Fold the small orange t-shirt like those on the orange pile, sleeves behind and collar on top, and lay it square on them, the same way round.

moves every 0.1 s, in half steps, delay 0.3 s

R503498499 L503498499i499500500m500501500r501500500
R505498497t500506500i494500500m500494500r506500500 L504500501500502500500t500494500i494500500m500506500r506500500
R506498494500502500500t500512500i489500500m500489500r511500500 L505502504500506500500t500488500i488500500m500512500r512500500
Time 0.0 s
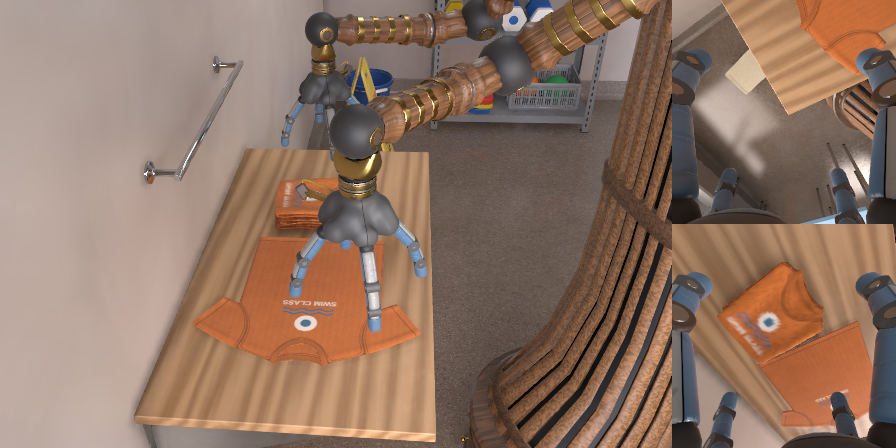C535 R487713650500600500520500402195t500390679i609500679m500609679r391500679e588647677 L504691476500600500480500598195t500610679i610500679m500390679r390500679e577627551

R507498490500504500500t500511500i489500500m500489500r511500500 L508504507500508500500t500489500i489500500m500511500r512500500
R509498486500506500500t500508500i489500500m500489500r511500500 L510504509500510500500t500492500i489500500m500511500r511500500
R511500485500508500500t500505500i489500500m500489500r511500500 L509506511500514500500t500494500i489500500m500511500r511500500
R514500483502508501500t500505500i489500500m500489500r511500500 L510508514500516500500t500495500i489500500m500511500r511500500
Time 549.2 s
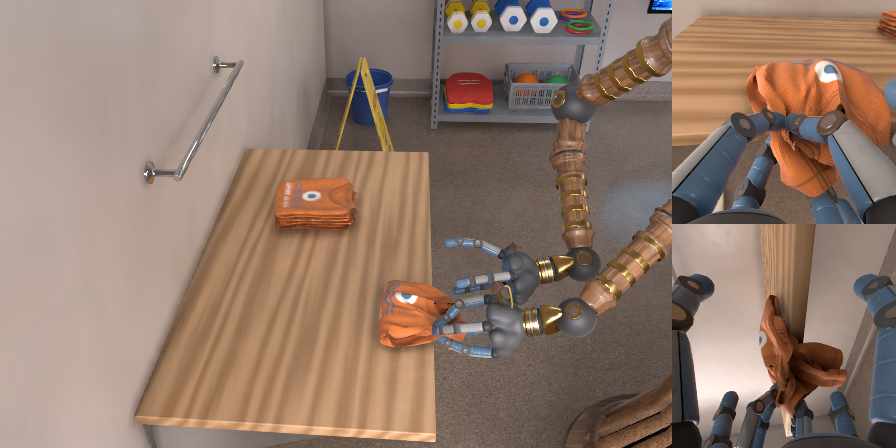C535 R566767560402520498515568429195t500393679i607500679m500608679r393500679e647693644 L550769524407531520492430571004t500514679i513502680m498491680r486498679e693688546

R501502511e531512508
R501502511e531512508
R503502511501500503500e530510505
R501504511e529510503
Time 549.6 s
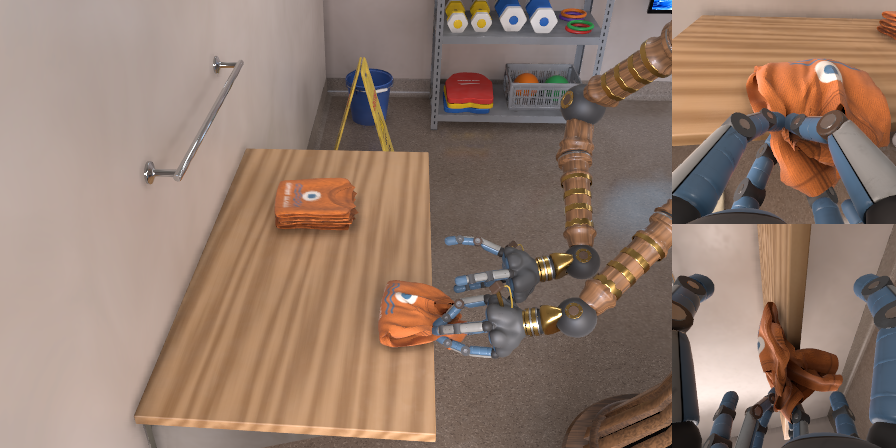C535 R566768562402520499515568428195t500393679i607500679m500608679r393500679e654695647 L550769524407531520492430571004t500514679i513502680m498491680r486498679e693688546

R500504513499502502500e525510501
R498504512499502502500e522508503
R499504510e518506502
R498504512501500503500e515504500
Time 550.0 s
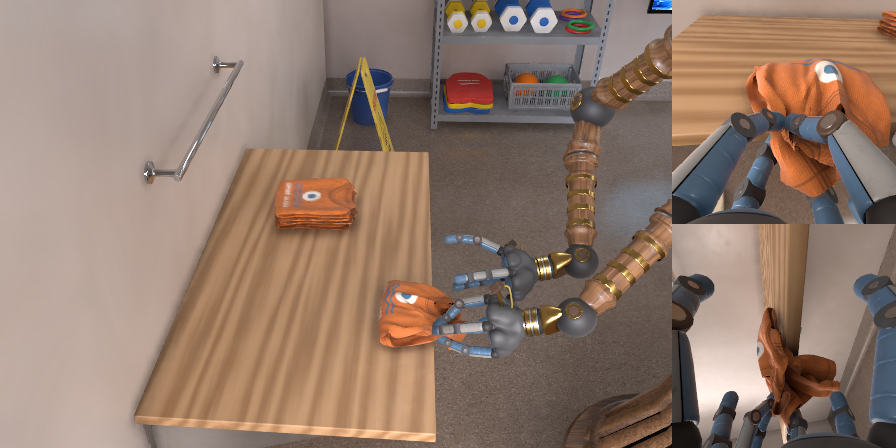C535 R566769565402519500514568428195t500393679i607500679m500608679r393500679e660697648 L550769524407531520492430571004t500514679i513502680m498491680r486498679e693688546

R499504510e510504501
R498506512499502502500
R496504511499502502500
R496504511
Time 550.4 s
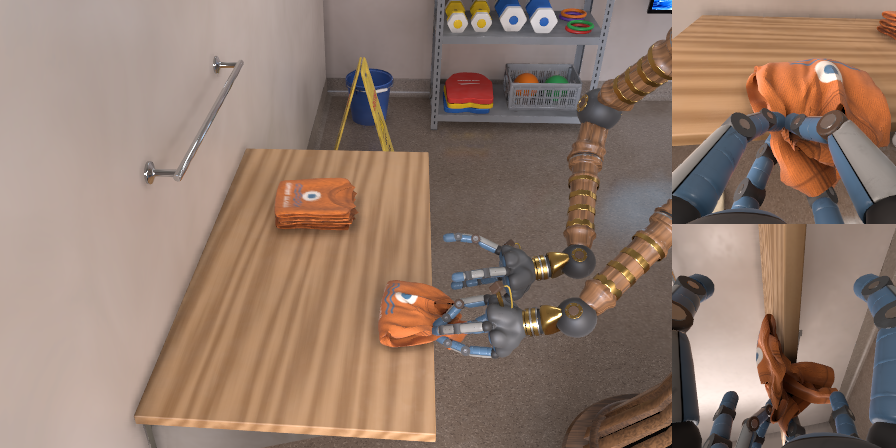C535 R565770568402518500513569429195t500393679i607500679m500608679r393500679e663699648 L550769524407531520492430571004t500514679i513502680m498491680r486498679e693688546

R497504510501500503500
R497504510501502503500
R497504510
R497504510501502503500
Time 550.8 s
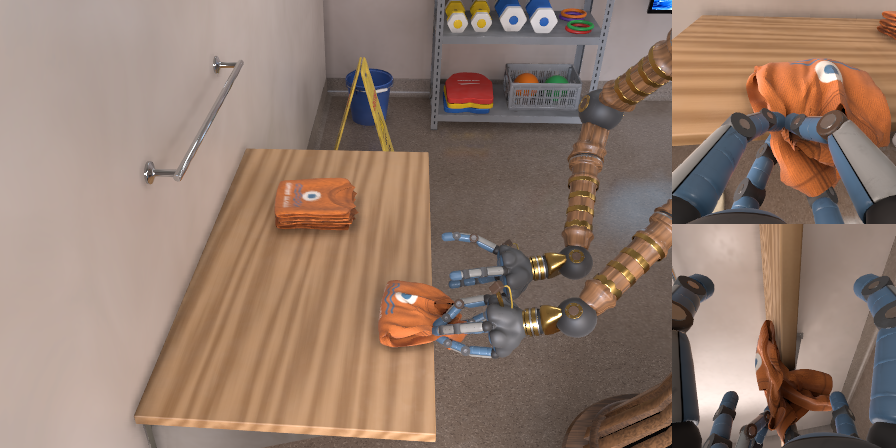C535 R564772571401516501511569428195t500393679i607500679m500608679r393500679e664699648 L550769524407531520492430571004t500514679i513502680m498491680r486498679e693688546

R497504510
R497504510501502503500
R497504510501502503500
R498506508501502504500
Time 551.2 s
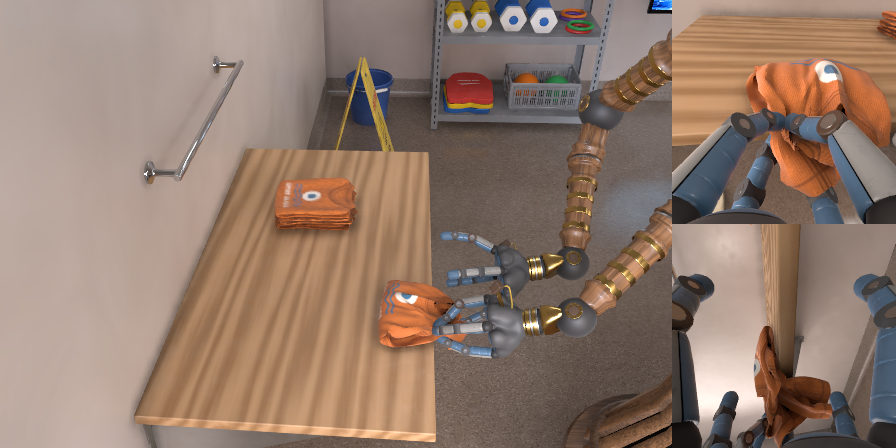C535 R563773573401515502509569429195t500393679i607500679m500608679r393500679e664699648 L550769524407531520492430571004t500514679i513502680m498491680r486498679e693688546

R495504509
R495504509501504503500
R495504509501504503500
R496506507499502502500
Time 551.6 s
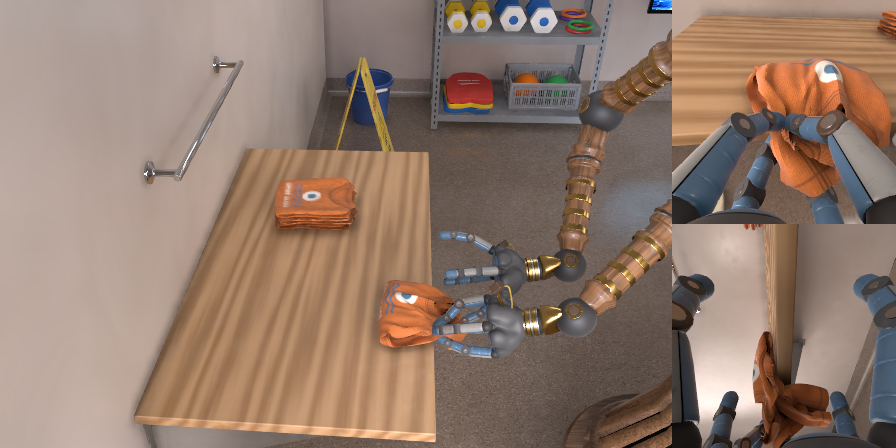C535 R562774576401513504506570429195t500393679i607500679m500608679r393500679e664700647 L550769524407531520492430571004t500514679i513502680m498491680r486498679e693688546

R495504509499502502500
R496504507501502504500
R496504507
R496504507501502503500
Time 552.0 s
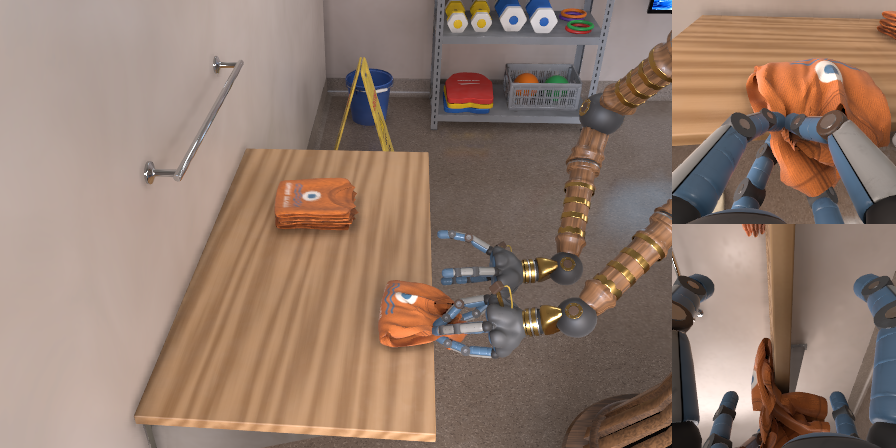C535 R561776578401511506504570429195t500393679i607500679m500608679r393500679e664701646 L550769524407531520492430571004t500514679i513502680m498491680r486498679e693688546

R494502505
R495502503499502502500
R497502503499502502500
R499502502
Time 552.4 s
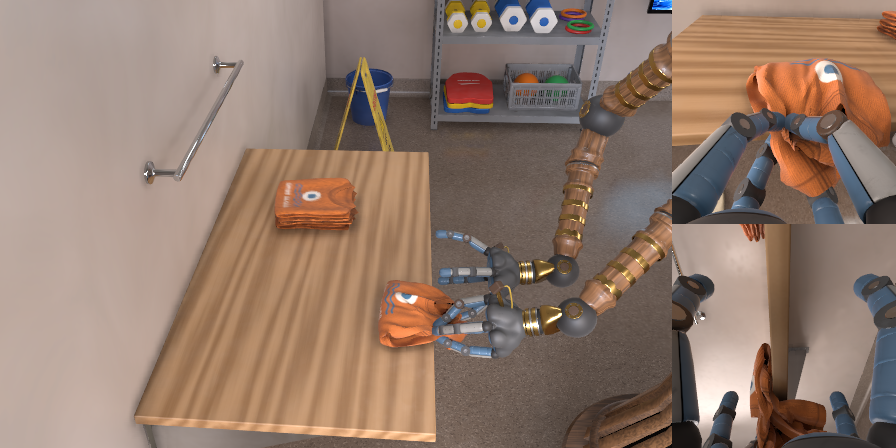C535 R559777580401509507501570429195t500393679i607500679m500608679r393500679e664702644 L550769524407531520492430571004t500514679i513502680m498491680r486498679e693688546

R499500502502502501500
R497500501
R497500501
R499500502499500502500
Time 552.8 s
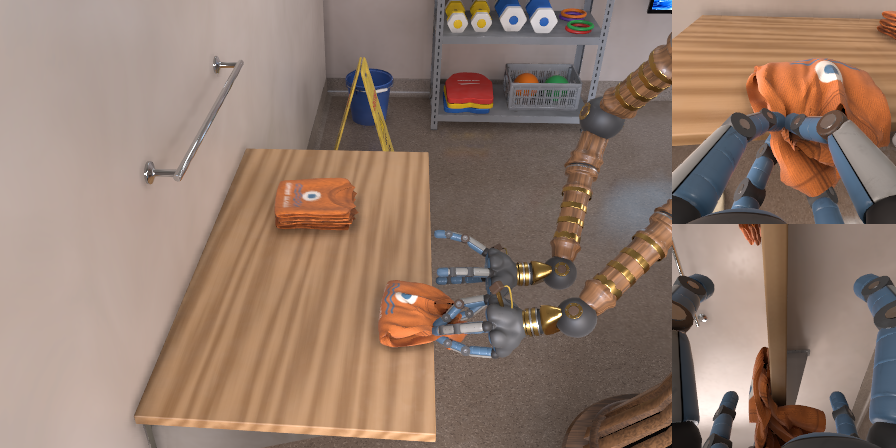C535 R558777581401508508500570429195t500393679i607500679m500608679r393500679e664702643 L550769524407531520492430571004t500514679i513502680m498491680r486498679e693688546

hold
hold
hold
hold
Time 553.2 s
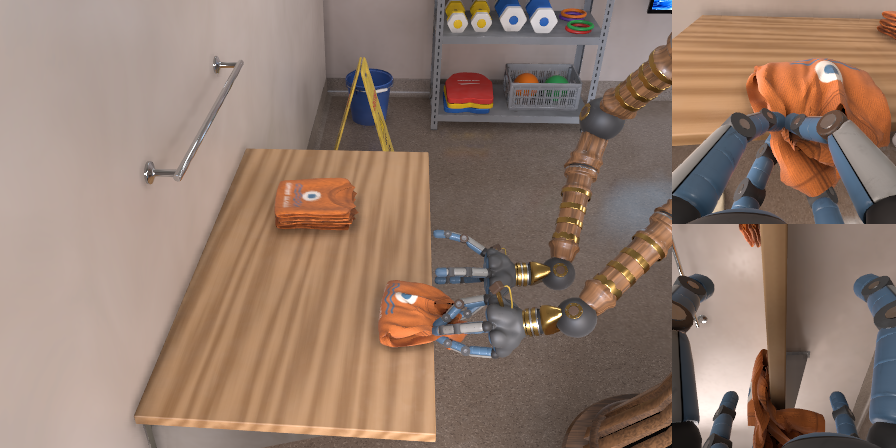C535 R558778581401507509499570429195t500393679i607500679m500608679r393500679e663702643 L550769524407531520492430571004t500514679i513502680m498491680r486498679e693688546

Rr486500494
hold
Rr486500494
Rr487500493
Rr490500494
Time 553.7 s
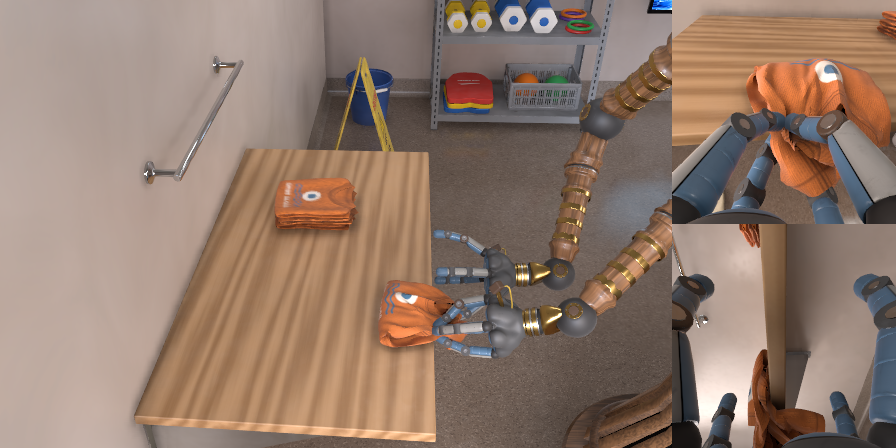C535 R558778581401507509499571429195t500393679i607500679m500608679r381500674e663702643 L550769524407531520492430571004t500514679i513502680m498491680r486498679e693688546

Rr493500496
hold
hold
hold
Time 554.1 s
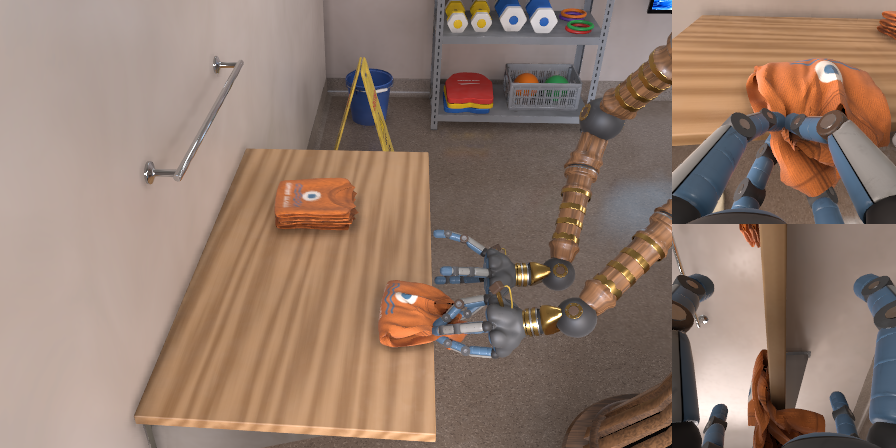C535 R558778581401507509499571429195t500393679i607500679m500608679r370500668e663702643 L550769524407531520492430571004t500514679i513502680m498491680r486498679e693688546

R498500493
R495502490
R492504485501500503500
R489504482
R488504477501500503500
R487504475499500502500
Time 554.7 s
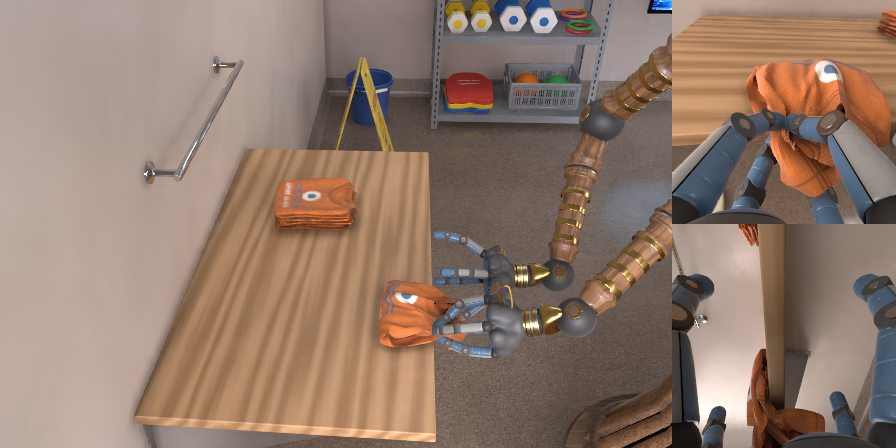C535 R557778580401507509499571429195t500393679i607500679m500608679r369500667e663704641 L550769524407531520492430571004t500514679i513502680m498491680r486498679e693688546

R486504477499500504500
R486502477
R488500477
R486498477
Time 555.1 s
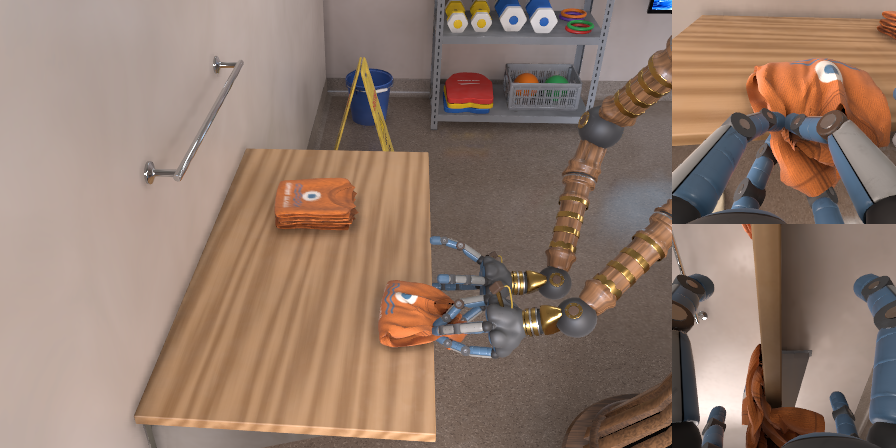C535 R553780576400505509497571429195t500393679i607500679m500608679r369500667e661706635 L550769524407531520492430571004t500514679i513502680m498491680r486498679e693688546

R487498475
R487498475
R489498476
R488498479
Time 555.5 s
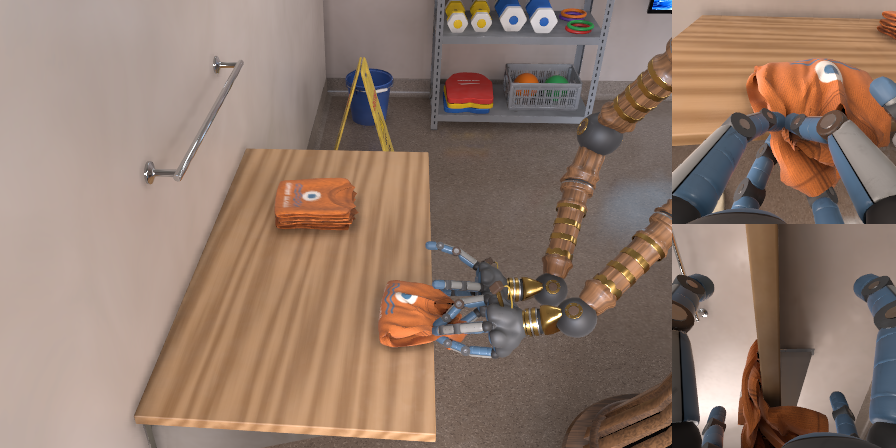C535 R550780571400504509496570429195t500393679i607500679m500608679r369500667e659708631 L550769524407531520492430571004t500514679i513502680m498491680r486498679e693688546

R491498482
R495498488
R500498494
hold
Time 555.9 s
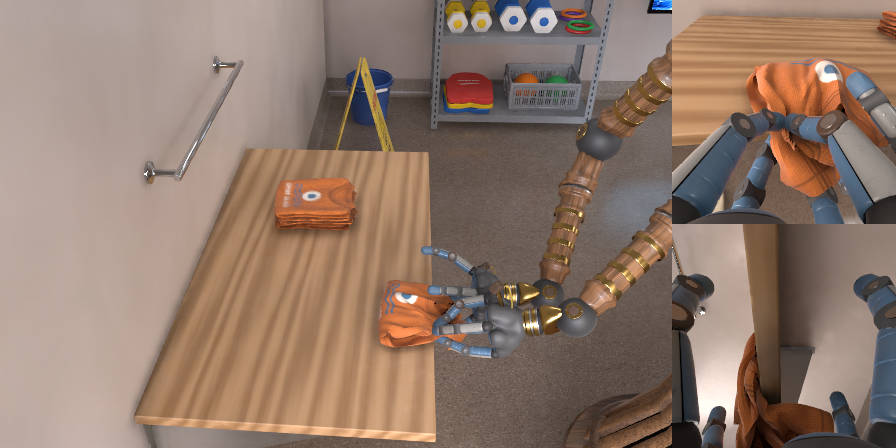C535 R547780566400504509496571429195t500393679i607500679m500608679r369500667e658709627 L550769524407531520492430571004t500514679i513502680m498491680r486498679e693688546

hold
R501494496
R501490496
R501486496
R504484495
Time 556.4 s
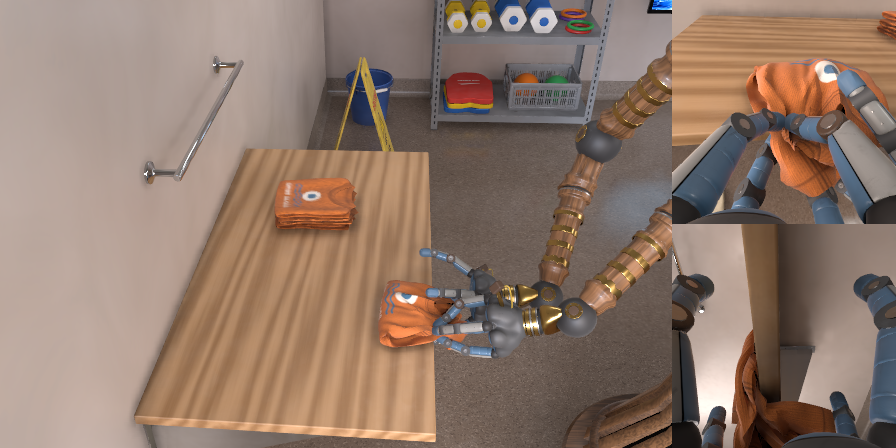C535 R547780565400504509497570429195t500393679i607500679m500608679r369500667e657710627 L550769524407531520492430571004t500514679i513502680m498491680r486498679e693688546

R506482495
R509480497e510500507
R514480496
R518480495
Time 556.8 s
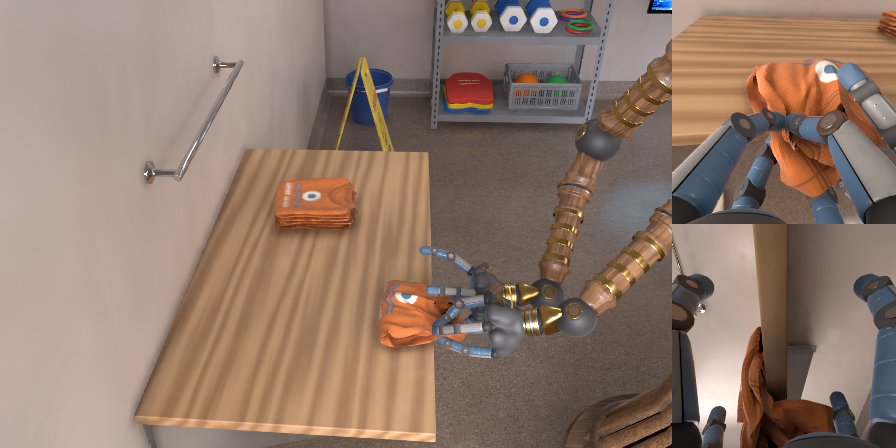C535 R547777564400504509497570429195t500393679i607500679m500608679r369500667e658709628 L550769524407531520492430571004t500514679i513502680m498491680r486498679e693688546

R520480498
R520480498
R515478498
R515478498
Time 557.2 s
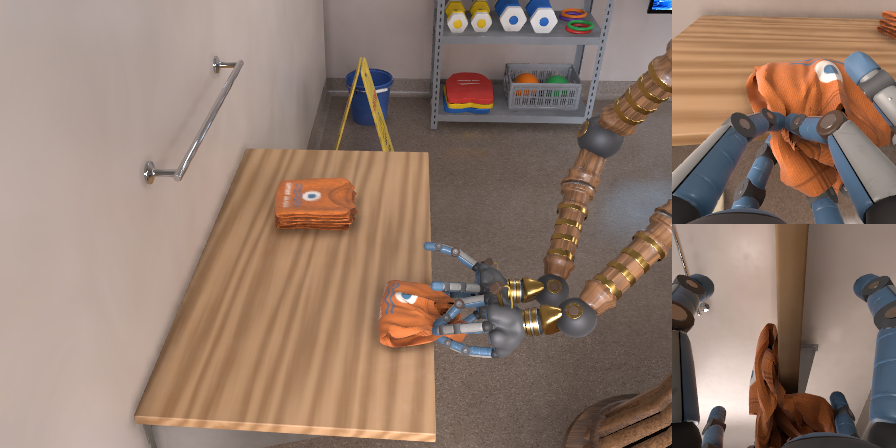C535 R551773564400504509497570429195t500393679i607500679m500608679r369500667e660708631 L550769524407531520492430571004t500514679i513502680m498491680r486498679e693688546

R513478498
R511476499
R508476500
R507474498
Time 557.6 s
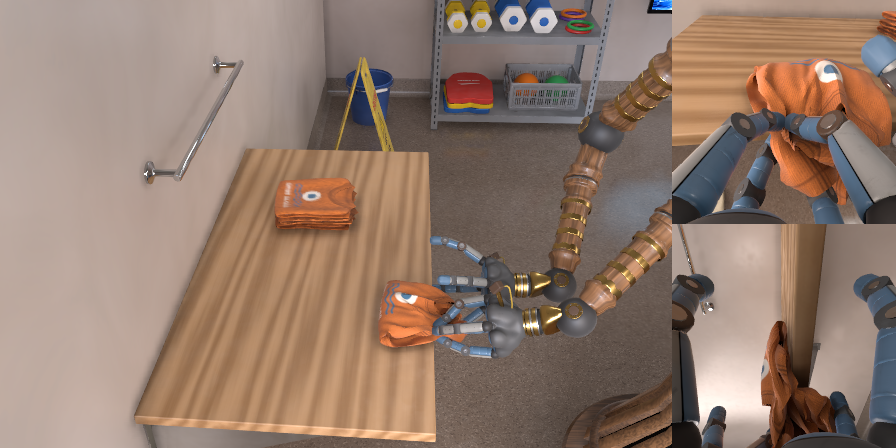C535 R554768564400504509497571429195t500393679i607500679m500608679r369500667e661707635 L550769524407531520492430571004t500514679i513502680m498491680r486498679e693688546

R505474497
R504474499
R503474499
R502474501
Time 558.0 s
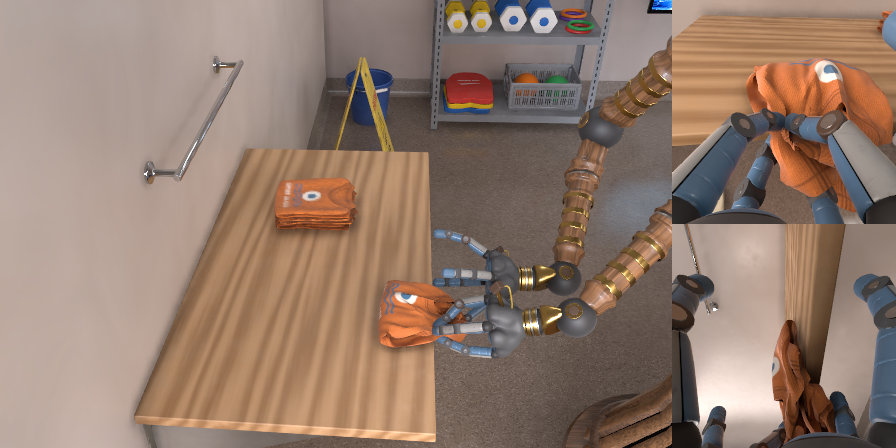C535 R555764564400504509497570429195t500393679i607500679m500608679r369500667e662705638 L550769524407531520492430571004t500514679i513502680m498491680r486498679e693688546

R502478501
R501482498
R501486498
R501490498
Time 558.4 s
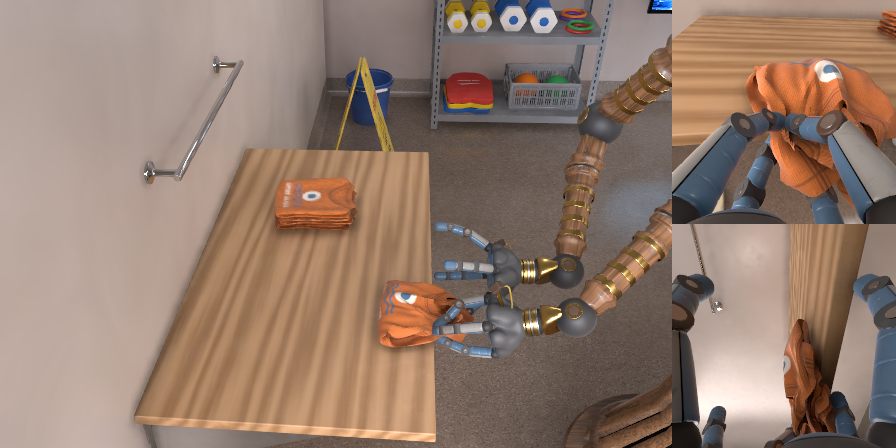C535 R555758565400504509497571429195t500393679i607500679m500608679r369500667e662703641 L550769524407531520492430571004t500514679i513502680m498491680r486498679e693688546

R503494499
hold
hold
hold
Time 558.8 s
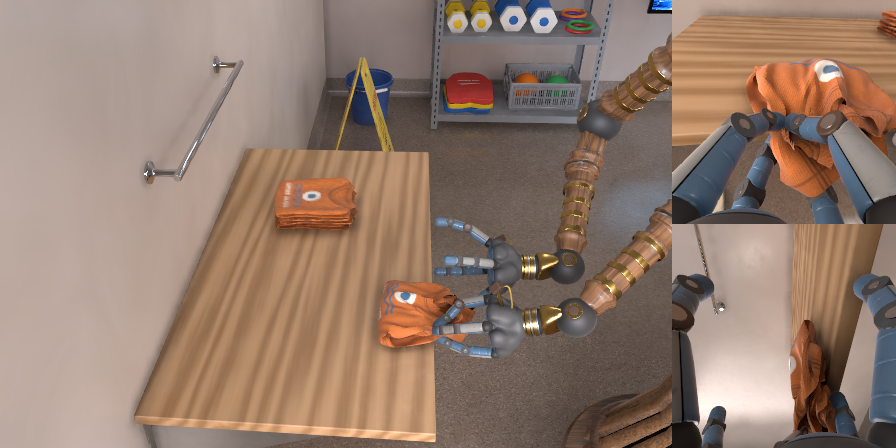C535 R555756564400504509497571429195t500393679i607500679m500608679r369500667e661703641 L550769524407531520492430571004t500514679i513502680m498491680r486498679e693688546

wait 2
R500500494t500504500i495500500m500494500r527500512
R500504492t500510500i490500500m500488500r533500512
R500504492t500510500i489500500m500488500r528500508
R502504492501500498500i490500500m500488500r517500502
R502504494t500504500i490500499m500488500r513500500
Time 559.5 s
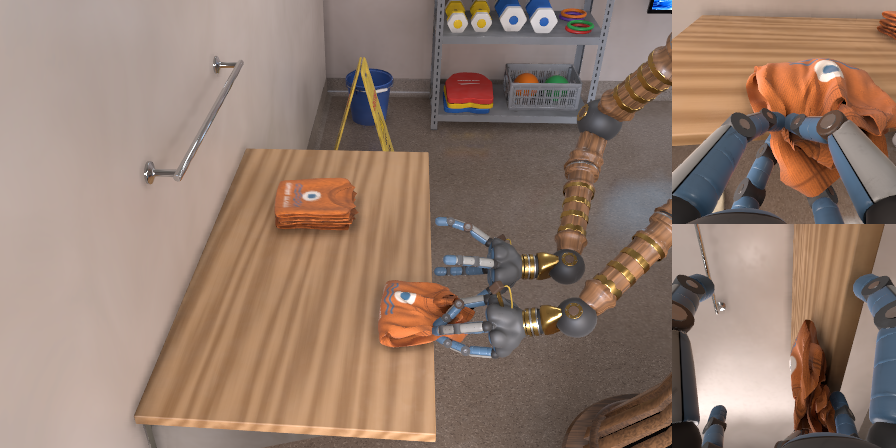C535 R555757564400504509497570429188t500396679i604500679m500604679r383500675e661703640 L550769524407531520492430571004t500514679i513502680m498491680r486498679e693688546

R502502494t500503500i489500500m500488500r512500500
R500502494t500505500i489500500m500488500r512500500
R500502494t500507500i488500500m500488500r512500500
R502502494501500498500t500509500i489500500m500488500r512500500
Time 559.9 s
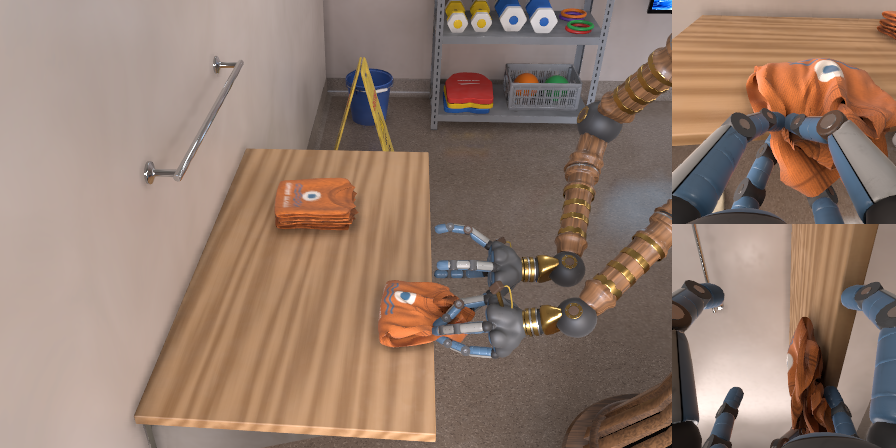C535 R555758563400505509497571429160t500406679i588500679m500586679r411500679e661704640 L550769524407531520492430571004t500514679i513502680m498491680r486498679e693688546

R502502494t500510500i488500500m500488500r512500500
R500502494t500510500i488500500m500488500r512500500
R500502494t500510500i488500500m500488500r512500500
R502502494501498498500t500510500i488500500m500488500r512500500
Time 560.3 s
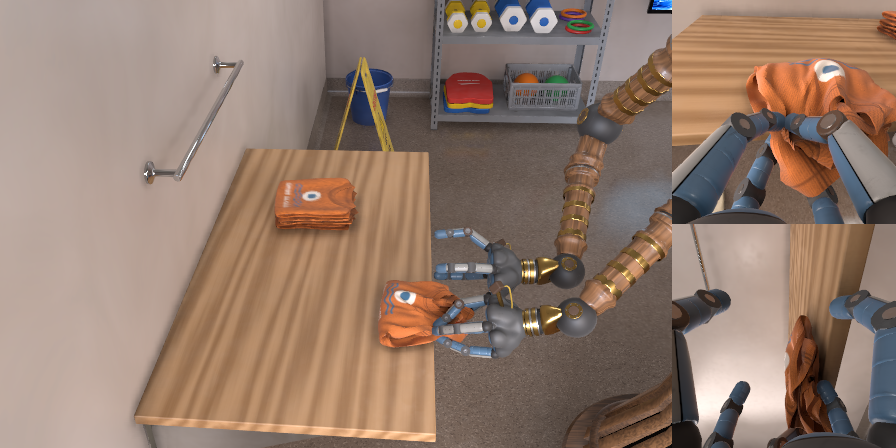C535 R555759562401506509498571429135t500417679i574500679m500571679r426500679e661704639 L550769524407531520492430571004t500514679i513502680m498491680r486498679e693688546

R502502494t500510500i488500500m500488500r512500500
R499502496t500511500i488500500m500488500r512500500
R500502494t500512500i488500500m500488500r512500500
R502502494498498499500t500512500i494500500m500495500r511500500
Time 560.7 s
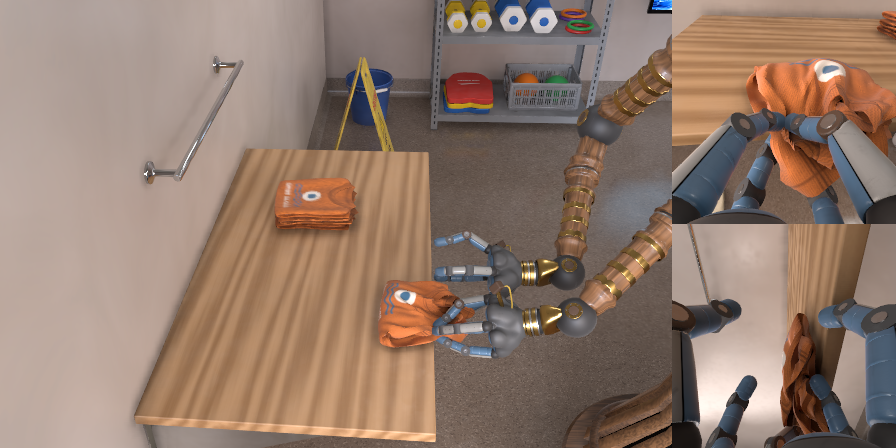C535 R555760561401506508499571430111t500428679i561500679m500559679r439500679e661704638 L550769524407531520492430571004t500514679i513502680m498491680r486498679e693688546

R502502494t500512500i494500500m500495500r505500500
R499502496501498498500t500513500i496500500r504500500
R500502494t500503499i494500499m500494499r505500499
R502502494t500509497i483500495m500482495r518500495
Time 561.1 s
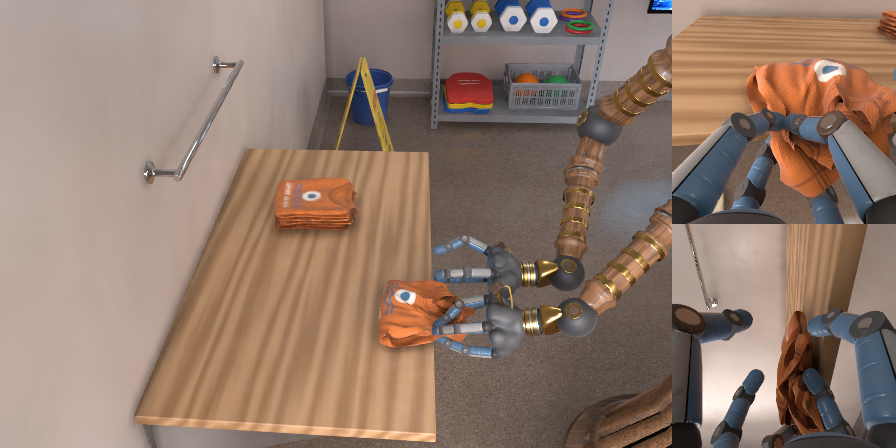C535 R554760560400507507500570429085t500443679i549500679m500548679r453500679e660704638 L550769524407531520492430571004t500514679i513502680m498491680r486498679e693688546

R502502494t500501500i499500500m500499500r501500500
R500502494501498498500t500508499i494500498m500494498r505500498
R500502494t500500501i508500502m500509502r491500502
R501502496498498499500
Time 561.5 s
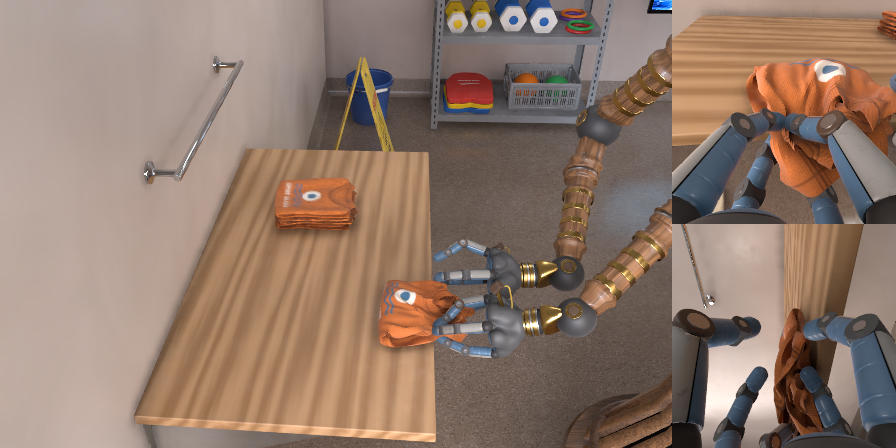C535 R554761559400508506501571429062t500455677i537500677m500536677r464500676e660705637 L550769524407531520492430571004t500514679i513502680m498491680r486498679e693688546

R501502496498498499500t500498501
R502502494
R500502494501498498500
R500502494
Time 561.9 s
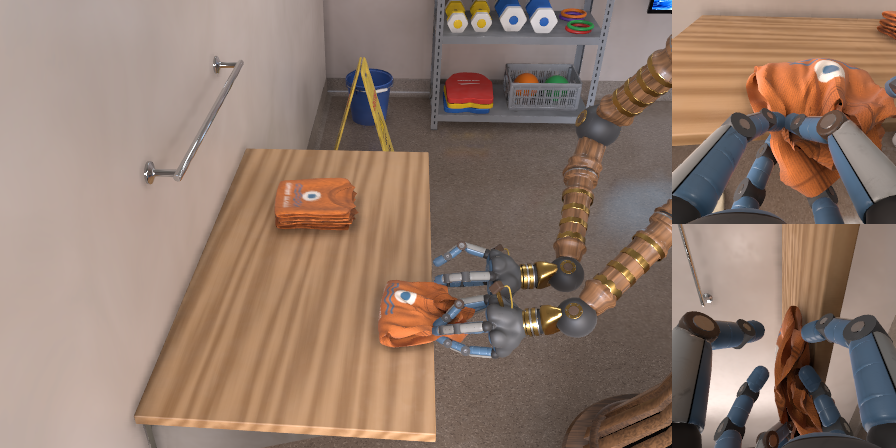C535 R554762558400509505503570429069t500455678i544500678m500544678r456500678e660704637 L550769524407531520492430571004t500514679i513502680m498491680r486498679e693688546

R502502494500498500500
R502502494500498500500
R502502494500498500500
R502502494501498498500
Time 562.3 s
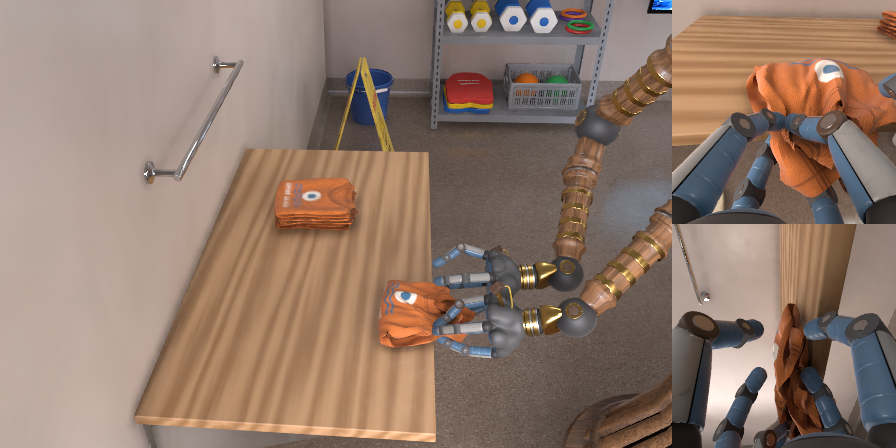C535 R554763557401509503504570429070t500455679i544500679m500545679r455500678e659704637 L550769524407531520492430571004t500514679i513502680m498491680r486498679e693688546

R502502494501496498500
R500502494
R500504494498498499500
R502502494498498499500
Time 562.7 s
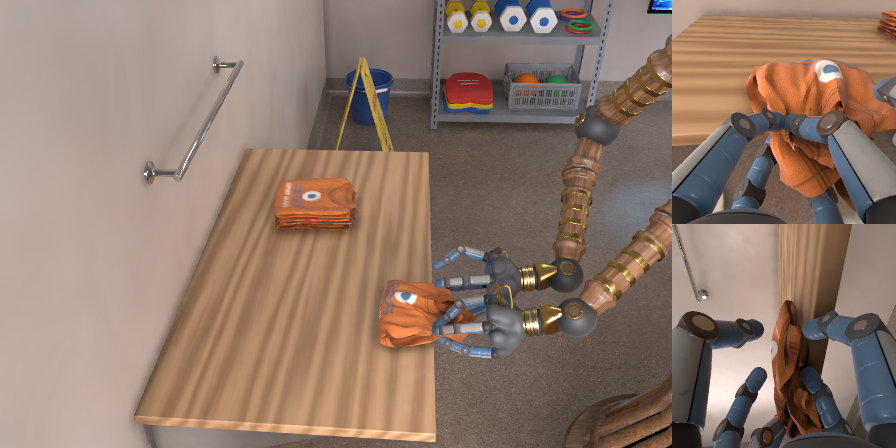C535 R554764556401510502506570429070t500455679i544500679m500545679r455500678e659704637 L550769524407531520492430571004t500514679i513502680m498491680r486498679e693688546

R502502494501496498500
R502502494
R502502494500498500500
R502502494500498500500
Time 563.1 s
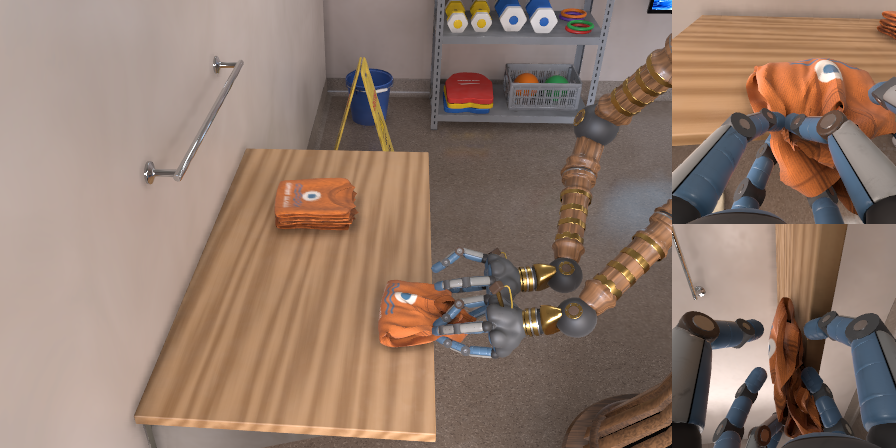C535 R554765556401511500508570429070t500455679i544500679m500545679r455500678e658704638 L550769524407531520492430571004t500514679i513502680m498491680r486498679e693688546

R502502494501496498500
R501502496
R501500496
hold
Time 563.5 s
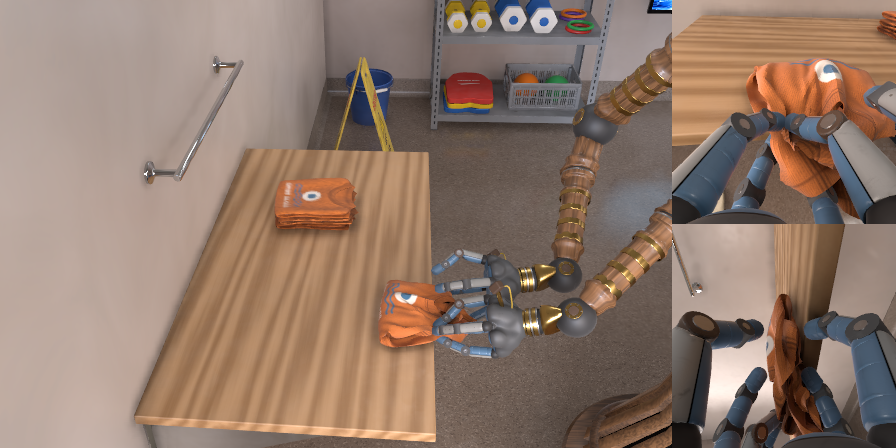C535 R554766555401512498510570429070t500455679i544500679m500545679r455500678e657703638 L550769524407531520492430571004t500514679i513502680m498491680r486498679e693688546

hold
hold
R499502496499498497500t500505500i496500500m500496500r504500500 L501498498502502501500
R499504491497498495500 L501498498502504501500
R499504489500498494500t500505500i496500500m500496500 L501498496503506499500
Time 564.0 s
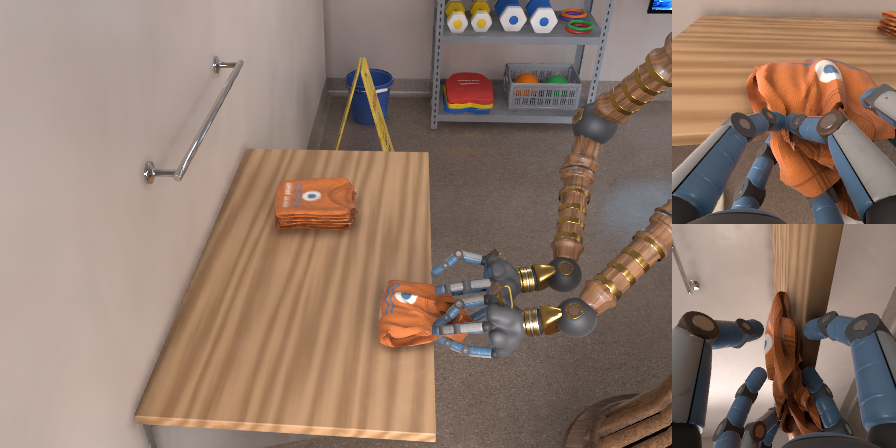C535 R554766554401512497511570429069t500456679i544500679m500545679r456500678e657703638 L550769524407531520493430571004t500514679i513502680m498491680r486498679e693688546

R499502491500498494500t500505500i496500500m500496500r504500500 L501498496503506499500
R499502491500498494500t500505500i496500500m500496500 L501498496502506501500
R499502491500498494500t500505500i496500500m500496500r504500500 L501500496
R499502491499498496500t500505500i496500500m500496500r504500500 L501500498502504501500
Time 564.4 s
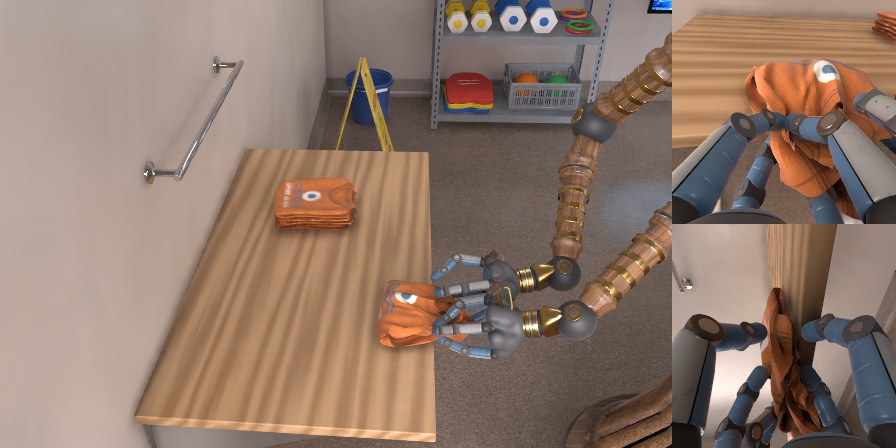C535 R553768552402517495515568429057t500463679i539500678m500539679r460500678e656703638 L550769524408531525495429570004t500514679i513502680m498491680r486498679e692689545

R499502491499498496500t500505500i496500500m500496500 L501498498502506501500
R499500491498498493500t500505500i496500500m500496500r504500500 L501498496502506501500
R499500491498498493500t500505500i496500500m500496500r504500500 L501498496503506499500
R499500491500496494500t500505500m500496500r504500500
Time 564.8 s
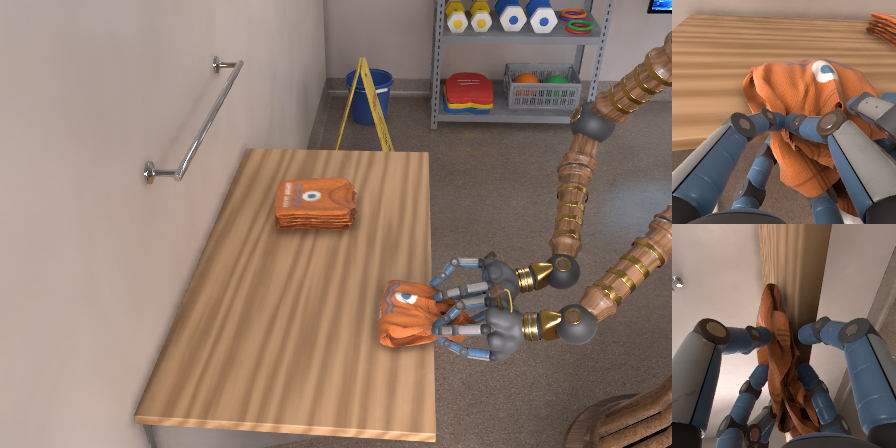C535 R553769551402521494519567428045t500469679i534500678m500534679r465500678e656702638 L550769524409530528498428569004t500514679i513502680m498491680r486498679e692691543

R500500492500496494500t500505500i497500500m500496500r504500500 L501498496502504501500
R500498492499498496500t500505500i497500501m500496500r504500500 L503498499502504501500
R500498492499498496500t500505500i497500500m499496500r504500500e501500503
R500496492498498493500t500505500i496500500m499496500r504500500 L503498499500502500500
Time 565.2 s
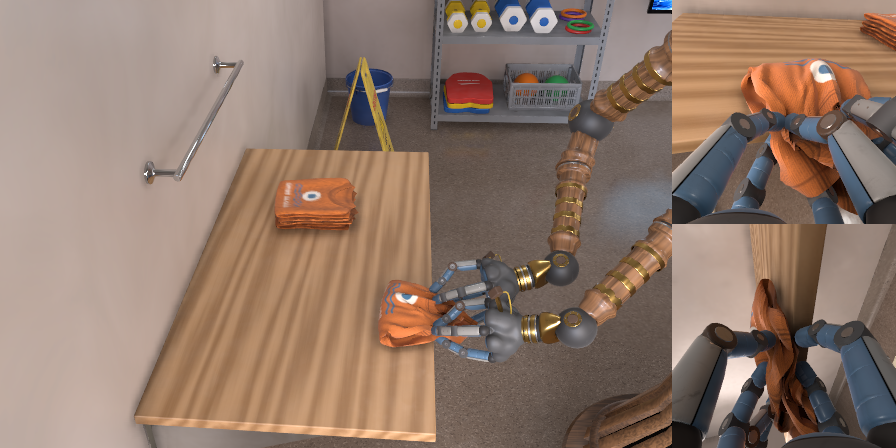C535 R552769549404526492523566428035t500475679i531500678m501530679r469500678e655701639 L550769523410530531499427569004t500514679i513502680m498491680r486498679e692692542

R500498494498498493500t500505500i496500500m499496500r504500500
R500498494t500505500i496500500m500496500r504500500
R502498494501498498500t500505500i496500500m500495500r504500500
R502498494500498500500t500505500i496500500m500495500r505500500
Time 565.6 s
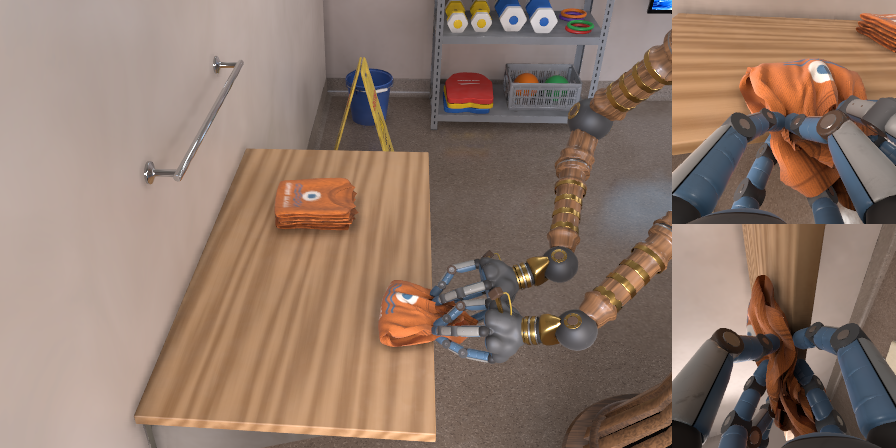C535 R552769548405530491527564428024t500481679i527500678m500525679r473500679e655701640 L550769524410530533500427569004t500514679i513502680m498491680r486498679e692693542

Rt500506500i495500500m500495500r505500500
R502498494500498500500t500506499i495500500m500494500r505500500
R502498494500496500500t500507499i495500500m500494500r506500500
R500498494t500507499i494500499m500493499r506500499
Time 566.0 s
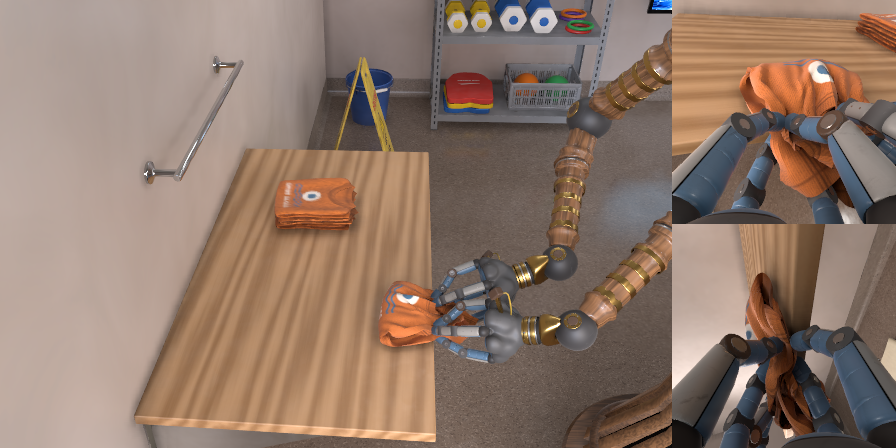C535 R552769547405530490528564428014t500487680i522500679m500521680r478500679e654700640 L550769524410530533500427569004t500514679i513502680m498491680r486498679e692693542

Rt500507499i493499499m499492499r507500499
Rt500502498i493499499m499491498r507500499
Ri497498499m499493498r508501499
Rt500510495i491498495m499489494r510501495
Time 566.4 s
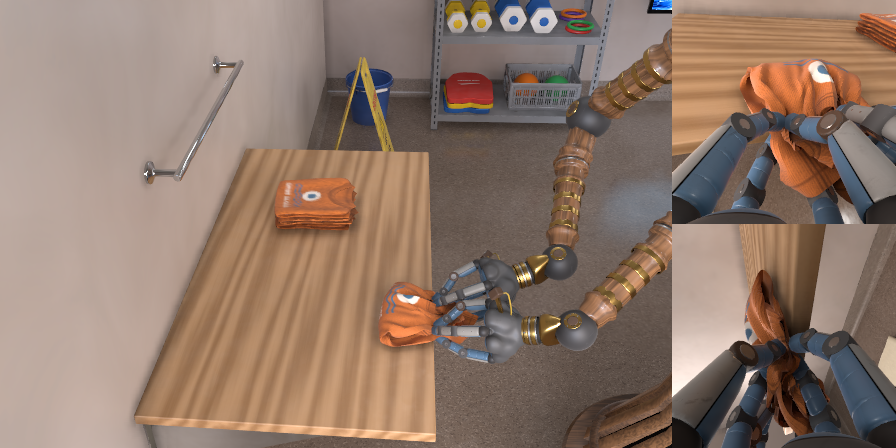C535 R553769547406531488530563429007t500491681i520502680m501518681r481499680e654700640 L550769524410530533500427569004t500514679i513502680m498491680r486498679e692693542

Rt500520490i478498487m499476485r522501486
R501498498t500528483i467498478m499465475r534501476
Rt500529480i464497474m499461471r537500472
Rt500528481
